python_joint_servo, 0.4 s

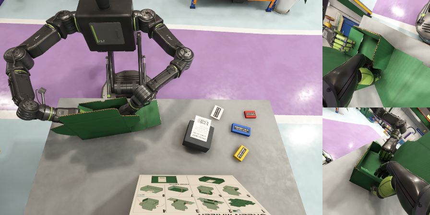R joints 94 32 -93 61 138 -74 -73, 557 -117 856, -2 16 -99, -9 98 17, 32, tips 16 29 122, 21 76 125, 4 77 124, -13 81 122, -27 82 109. L joints 85 37 -81 83 101 -66 -63, 557 114 819, 34 8 -94, 15 98 14, 0, tips 16 -42 124, 20 -55 124, 5 -51 125, -12 -50 122, -27 -52 109. Torso joints 250. Base. Camera 922 245 1657, -46 3 -89, 5 100 2
right.servo_j([1.641, 0.558, -1.628, 1.057, 2.401, -1.297, -1.272])
right.gripper.move(0.032)
right.move_thumb(0.016, 0.029, 0.122)
right.move_index(0.021, 0.076, 0.125)
right.move_middle(0.004, 0.077, 0.124)
right.move_ring(-0.013, 0.081, 0.122)
right.move_little(-0.027, 0.082, 0.109)
left.servo_j([1.492, 0.646, -1.405, 1.456, 1.761, -1.152, -1.098])
left.gripper.move(0.000)
left.move_thumb(0.016, -0.042, 0.124)
left.move_index(0.020, -0.055, 0.124)
left.move_middle(0.005, -0.051, 0.125)
left.move_ring(-0.012, -0.050, 0.122)
left.move_little(-0.027, -0.052, 0.109)
torso.move(0.250)
base.move(0.000, 0.000, 0.000)

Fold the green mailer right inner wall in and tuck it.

right.servo_j([1.638, 0.526, -1.651, 1.049, 2.357, -1.280, -1.264])
right.gripper.move(0.018)
right.move_thumb(0.015, 0.036, 0.122)
right.move_index(0.021, 0.070, 0.124)
right.move_middle(0.005, 0.074, 0.125)
right.move_ring(-0.013, 0.077, 0.122)
right.move_little(-0.028, 0.074, 0.109)
left.servo_j([1.480, 0.640, -1.415, 1.447, 1.755, -1.147, -1.106])
left.move_thumb(0.019, -0.069, 0.111)
left.move_index(0.020, -0.043, 0.120)
left.move_middle(0.004, -0.045, 0.121)
left.move_little(-0.028, -0.053, 0.109)
